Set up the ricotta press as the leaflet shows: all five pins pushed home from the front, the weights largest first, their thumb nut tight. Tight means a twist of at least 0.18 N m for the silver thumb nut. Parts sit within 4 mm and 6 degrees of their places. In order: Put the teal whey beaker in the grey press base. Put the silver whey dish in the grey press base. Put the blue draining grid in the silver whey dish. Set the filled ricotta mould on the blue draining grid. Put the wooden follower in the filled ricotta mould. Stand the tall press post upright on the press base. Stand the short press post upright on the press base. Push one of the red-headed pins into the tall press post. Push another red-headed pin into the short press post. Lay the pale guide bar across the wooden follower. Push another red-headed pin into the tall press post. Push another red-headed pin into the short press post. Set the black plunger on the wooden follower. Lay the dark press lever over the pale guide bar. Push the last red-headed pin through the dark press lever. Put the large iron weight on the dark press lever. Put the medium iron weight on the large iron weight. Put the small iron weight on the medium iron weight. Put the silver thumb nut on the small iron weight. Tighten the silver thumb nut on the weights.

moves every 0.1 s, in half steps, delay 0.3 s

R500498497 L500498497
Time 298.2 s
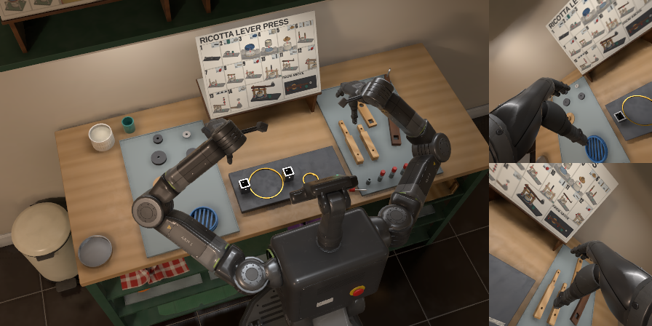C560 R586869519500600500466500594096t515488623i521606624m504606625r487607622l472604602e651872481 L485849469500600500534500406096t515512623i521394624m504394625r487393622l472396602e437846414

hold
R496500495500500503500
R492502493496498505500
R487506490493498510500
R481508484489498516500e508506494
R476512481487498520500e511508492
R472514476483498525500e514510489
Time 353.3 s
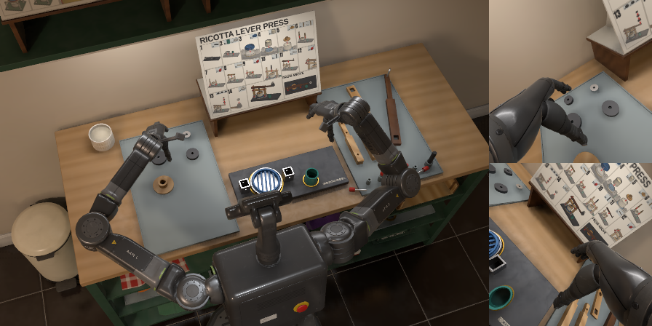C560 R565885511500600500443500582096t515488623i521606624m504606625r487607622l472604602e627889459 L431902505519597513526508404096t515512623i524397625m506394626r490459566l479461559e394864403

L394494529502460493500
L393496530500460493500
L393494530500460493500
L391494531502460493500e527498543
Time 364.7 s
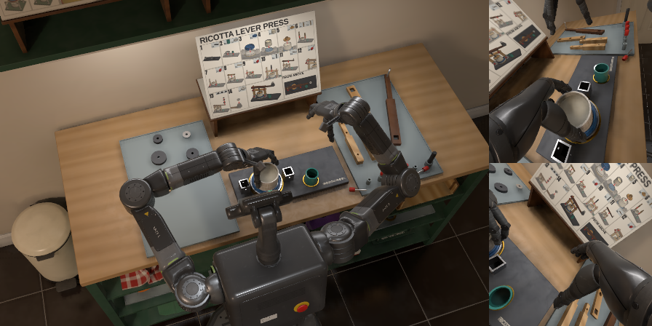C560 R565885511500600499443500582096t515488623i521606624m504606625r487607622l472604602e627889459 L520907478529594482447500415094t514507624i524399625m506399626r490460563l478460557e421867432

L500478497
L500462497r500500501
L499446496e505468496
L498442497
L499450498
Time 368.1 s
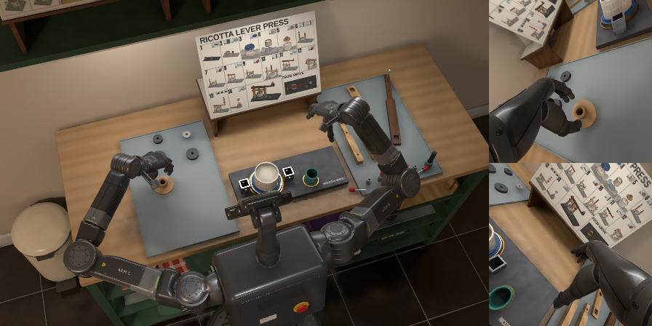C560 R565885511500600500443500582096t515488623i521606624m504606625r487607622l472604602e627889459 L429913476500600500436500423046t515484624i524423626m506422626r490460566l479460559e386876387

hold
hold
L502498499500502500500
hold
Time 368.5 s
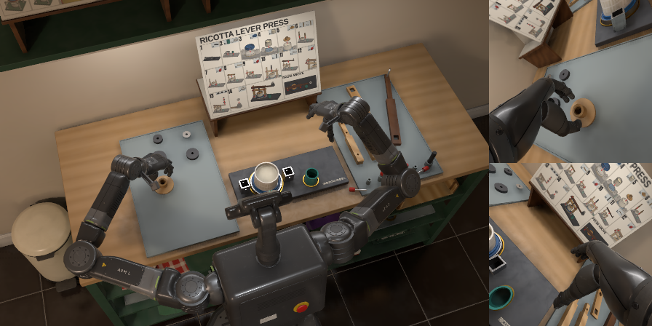C560 R565885511500600500443500582096t515488623i521606624m504606625r487607622l472604602e627889459 L429914476500600500436500423046t515484624i524423626m506422626r490460566l479460559e386877387

L500506500
L500514500
L500524500
L502528499
L500526497
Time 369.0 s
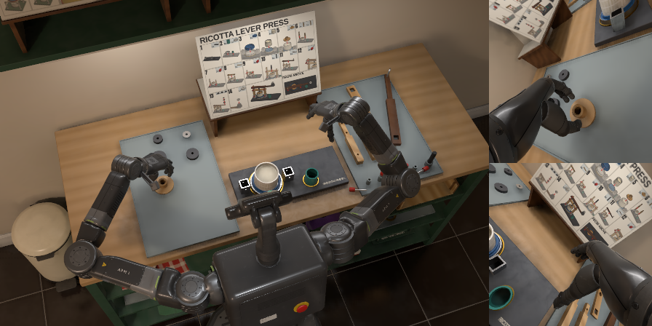C560 R565885511500600500443500582096t515488623i521606624m504606625r487607622l472604602e627889459 L429915477500600500435500424046t515484624i524423626m506422626r490460566l479460559e386877387

L500518497
L499508498
hold
hold
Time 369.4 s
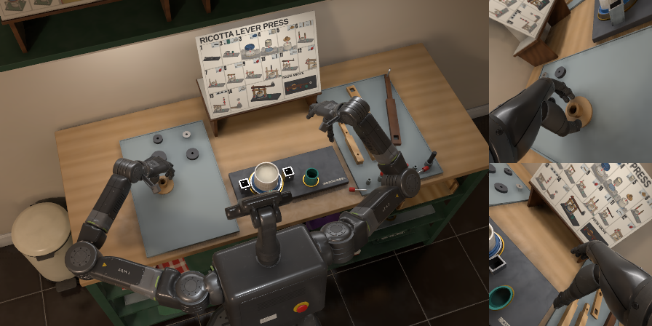C560 R565885511500600499443500582096t515488623i521606624m504606625r487607622l472604602e627889459 L430921477500600500435500424046t515484624i524423626m506422626r490460566l479460559e386879387

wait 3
L500498497
hold
L500498497
hold
hold
Lt500495500i500505500m500506500
hold
Lt500495500i500506500m500506500
Lt500496500i500506500m500506500
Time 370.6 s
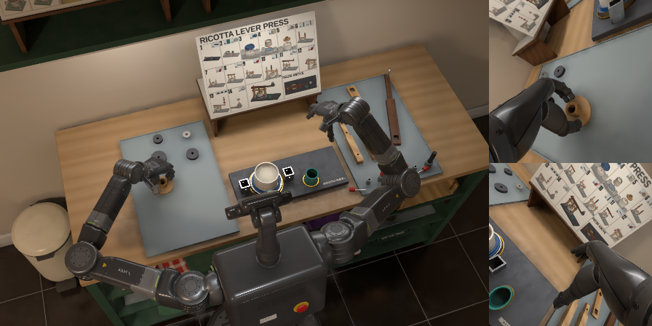C560 R565885511500600500443500582096t515488623i521606624m504606625r487607622l472604602e627889459 L430922477500600500435500424046t515484624i524423626m506422626r490460566l479460559e386880387

Lt500496500i500506500m500506500
Lt500496500i500506500m500506500
Lt500496500i500506500m500506500
Lt499500500i500506500m500501500
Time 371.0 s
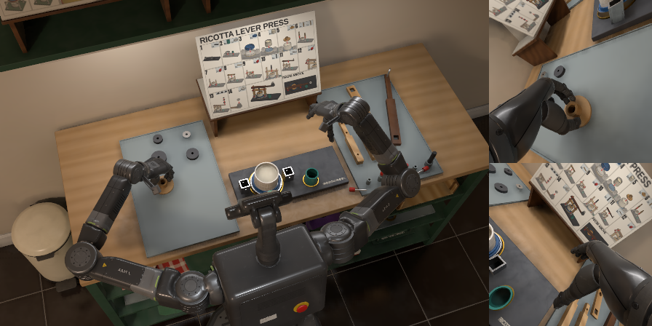C560 R565885511500600500443500582096t515488623i521606624m504606625r487607622l472604602e627889459 L430922477500600500435500424033t515478624i524430626m506430626r490460566l479460559e386880387

Lt500495499i500502499m500502499
Lt501488497i499504498m500505497r500500498l500500499
Lt502482496i499506498m500507497r500500497l500500497
Li499507498r500500497
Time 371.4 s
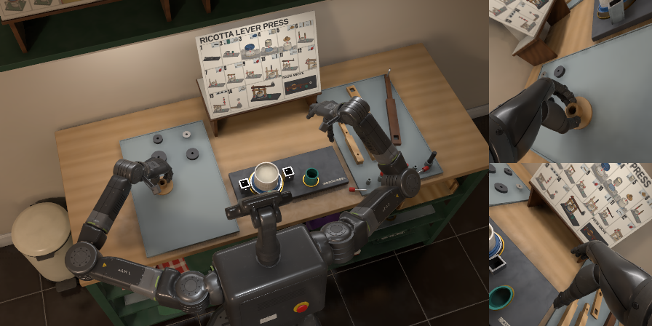C560 R565885511500600500443500582096t515488623i521606624m504606625r487607622l472604602e627889459 L430922477500600500435500424027t515477625i524436626m506435626r490460566l479460559e386880387

L502492499i499508498m499508497r500500497l501500498
L502482499r500500497l501499498
L508466497500502500500t501484496r500500497l501499498
L516450498i498509497r500500497l500500498
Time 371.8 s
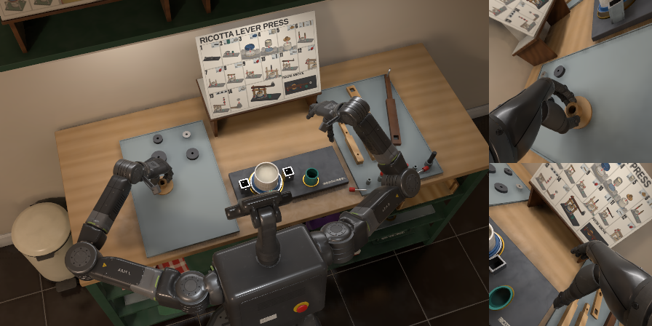C560 R565885511500600500443500582096t515488623i521606624m504606625r487607622l472604602e627889459 L430922477500600500435500424024t515475624i524436626m507435625r490460563l479460557e386880387

L537440500500506500500t501483495r500499497l500500498e508472524
L562442499500510500500l500500498
L583452498500516500500t502482495m500509497r500499498l500499498
L599460499500518500500
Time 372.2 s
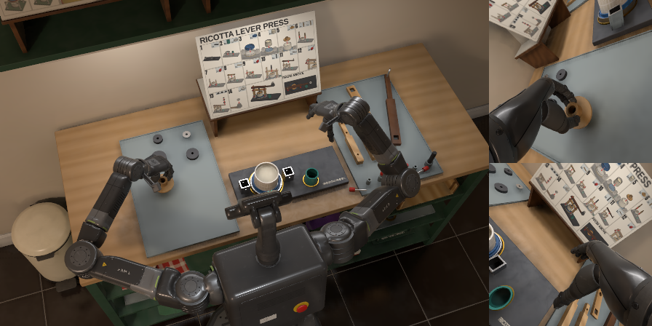C560 R565885511500600500443500582096t515488623i521606624m504606625r487607622l472604602e627889459 L431916477500600500435500424024t515475624i524436626m506436625r490460560l479460554e386878388

L606466498500518500500
L609468499500520500500r499499499l500499499e534476562
L608468497500520500500e537476563
L609470496500520500500e543474565
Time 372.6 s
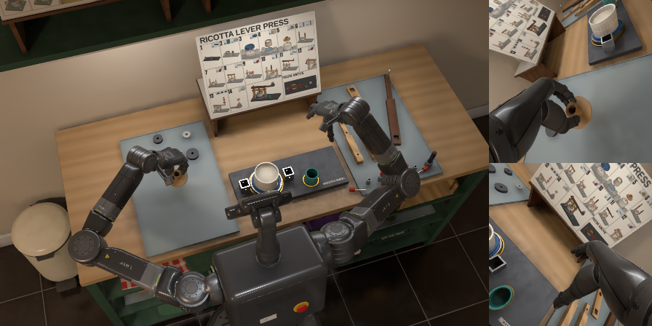C560 R565885511500600500443500582096t515488623i521606624m504606625r487607622l472604602e627889459 L444907477500600500429500430024t515475624i523436625m506436625r490459557l479459552e389873396

L609472496499520498500m500508497r500498499e549478566
L609468499502520499500
L609468499502520499500
L609470499500518500500
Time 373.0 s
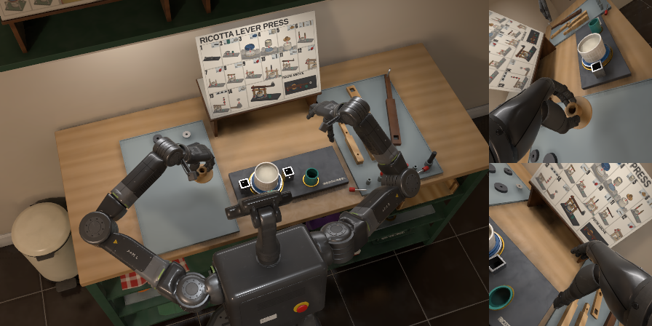C560 R565886511500600499443500582096t515488623i521606624m504606625r487607622l472604602e627890459 L468901477499600500419499441024t515475624i523436625m506436625r490458556l478458551e396868409

L608470497499518498500e573474561
L608470497500518497500
L602474496502520499500
L598482497502518499500
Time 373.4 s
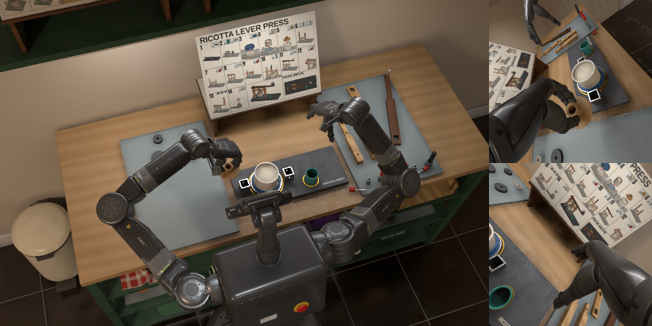C560 R565885511500600500443500582096t515488623i521606624m504606625r487607622l472604602e627889459 L488895477499600500412499452024t515475624i523436625m506436625r490457556l478458551e409864422

L578500497502514499500
L553518498502510499500
L528528497e522508513
L510526497
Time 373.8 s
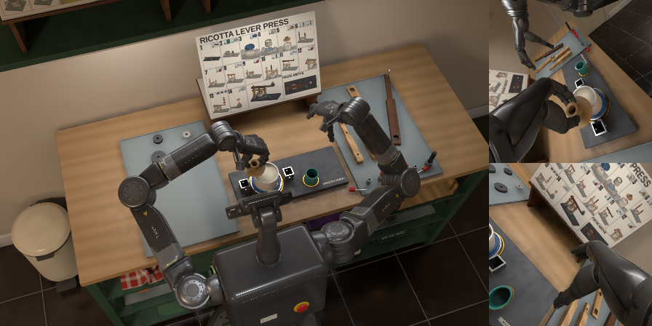C560 R565885511500600500443500582096t515488623i521606624m504606625r487607622l472604602e627889459 L509890478499600500407499464024t515475624i523436625m506436625r490457555l478458551e424860433

L502516496t500483496
hold
L499500498
hold
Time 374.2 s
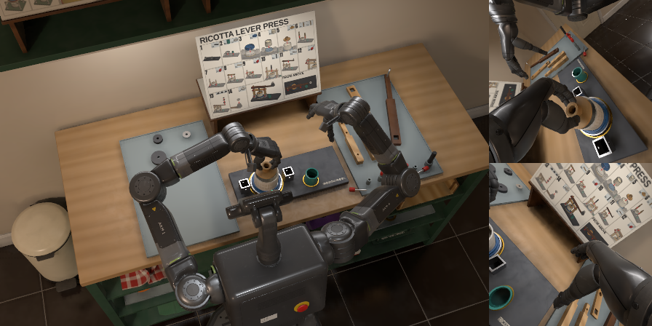C560 R565885511500600500443500582096t515488623i521606624m504606625r487607622l472604602e627889459 L520895478499600500405500469024t515475624i523436625m506436625r490457555l478458551e429861436

hold
L499502496
L500506497
L500512497t502482495
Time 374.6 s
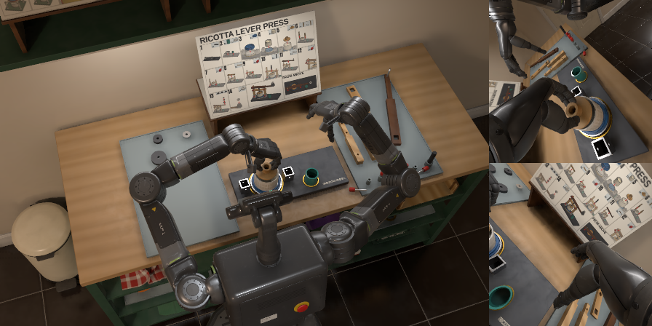C560 R565885511500600500443500582096t515488623i521606624m504606625r487607622l472604602e627889459 L520896478500600500405500469024t514475624i523436625m506436625r490457555l478458551e429862436

L500516497503500500500
L500518497
L500518497
L500516497
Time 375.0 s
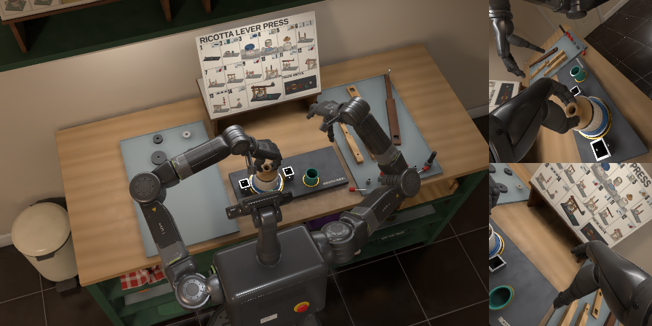C560 R565885511500600500443500582096t515488623i521606624m504606625r487607622l472604602e627889459 L520898478500600500405500469024t514475624i523436625m506436625r490457555l478458551e429863436

L500512497
hold
hold
R495502496502494499500 Lt502487497i499507498m500506498
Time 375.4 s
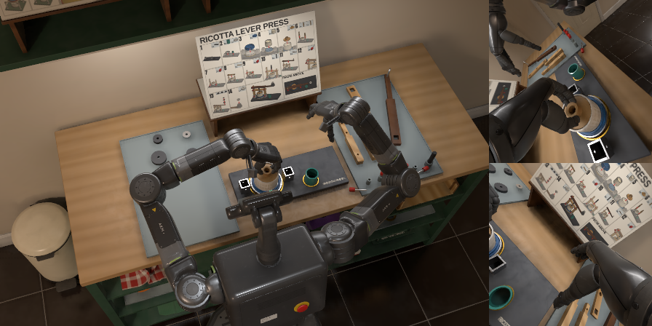C560 R565885511500600499443500582096t515488623i521606624m504606625r487607622l472604602e627889459 L520902478499600501405500469024t515475624i523436625m506436625r490457555l478458551e428865436

R489508496502488499500 Lt500495499i500502499m500502499
R482516493500478500500 Lt500501500i500499500m500499500
R476522491500470500500 Lt500501500i500499500m500499500
R473526490500464500500 Lt500502500i500498500m500498500
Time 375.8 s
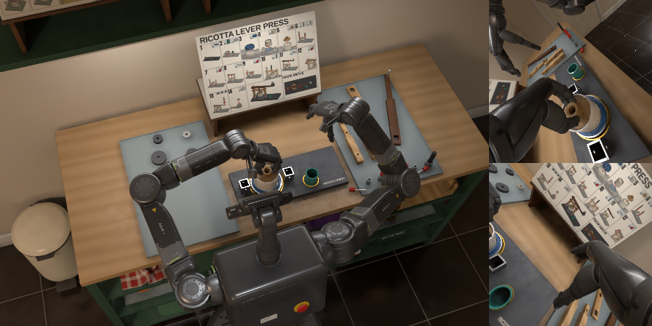C560 R565886511500600500441500581096t515488623i521606624m504606625r487607622l472604602e627889459 L520902478500600501405500469024t515475624i523436625m506436625r490457555l478458551e428865436

R472526489500462500500 L499496498t500502500i500498500m500498500
R472528489500462500500 L499486498t500505500i500493500m500493500r500501501l500501501
R472528489500462500500 L499472498i500493500m500493500r500501502
R471528491501462502500 L499454496t500501500r500502506l501502505
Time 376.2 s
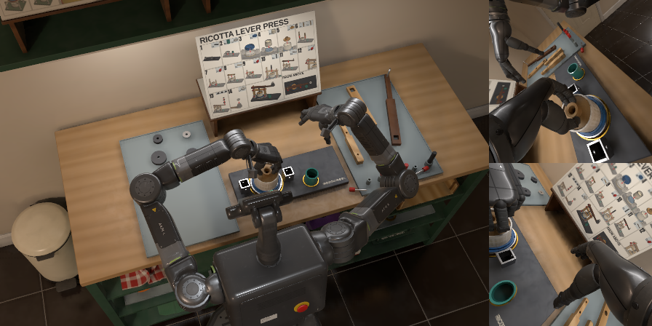C560 R560891509500600500425500566096t515488623i521606624m504606625r487607622l472604602e627892459 L521902478500600501405500469029t514477624i524434625m506433626r490457555l478458551e428865436

R471528491501462502500 L499444496r500501504l501501503
R472528489500462500500 L499448498r500501506l501501505e512470499
R472528489500462500500 L499460498r500501505l500501504
R470528490500460500500 L499478498l500501504
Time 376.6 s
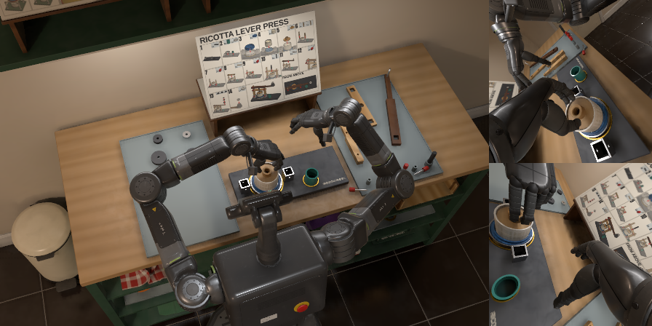C560 R555897508500600500410499544096t515488623i521606624m504606625r487607622l472604602e624896460 L521896478500600501405500469039t514481624i524427625m506426626r490459560l478460554e429863436

R471528491500462500500
R473526490500462500500 Lr500500501
R474524489500466500500
R478518491500474500500
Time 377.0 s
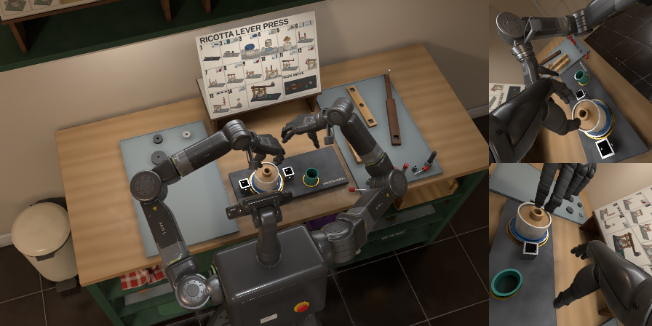C560 R549903506500600500402500518096t515488623i521606624m504606625r487607622l472604602e620900463 L521890478500600501405500469039t515480624i524427625m506426626r490460565l478461559e430859436

R485512494500484500500
R492504496502492499500
R498500497
hold
